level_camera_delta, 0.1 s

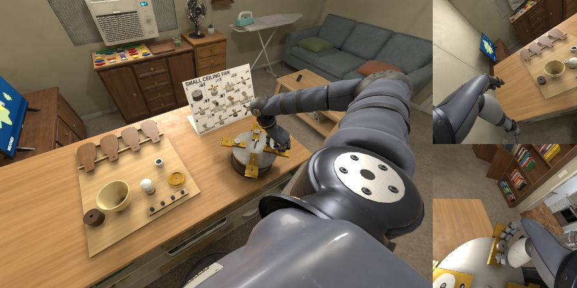R 258 575 460, -1 100 0, 92 1 -38, 37, tips 15 21 124, 24 72 126, 7 73 125, -10 40 66, -22 40 59. L -466 284 -36, 0 100 0, 64 0 -77, 96, tips 15 12 123, 21 -106 124, 4 -106 125, -13 -107 122, -28 -104 102. Base. Head -40 50. Camera 716, 0 77 64, 100 0 0

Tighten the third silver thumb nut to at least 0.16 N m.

R500500500501444499500t500500500i500501500m500500500r500500499l500500499 L500500500 B500500500 E500500
